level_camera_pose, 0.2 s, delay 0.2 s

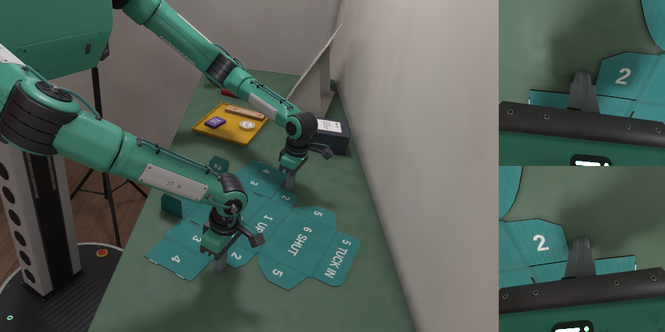R 10 718 675, -1 100 1, -49 1 -87, 0. L 204 718 1024, 0 100 0, -49 0 -87, 0. Base. Camera 731, 6 54 84, 99 -11 0
R503680419499600501451501413000 L551680506500600500451500413000 B500500500

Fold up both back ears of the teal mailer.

R505680421499600501451501413000 L551680503500600500451500413000
